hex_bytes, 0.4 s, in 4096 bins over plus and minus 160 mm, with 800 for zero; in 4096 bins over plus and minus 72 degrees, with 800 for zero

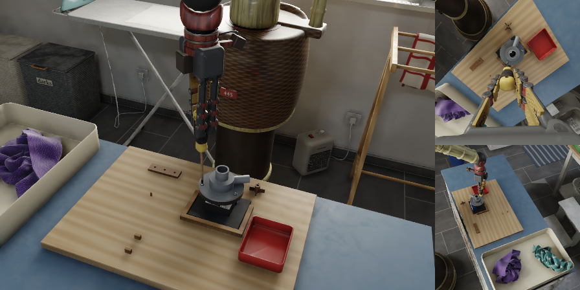R -15 479 741, 1 100 0, 52 -1 -86, 31. Camera 759, 2 59 81, 100 -4 0

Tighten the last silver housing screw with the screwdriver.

82D7D67FF7F8805D1EFFF
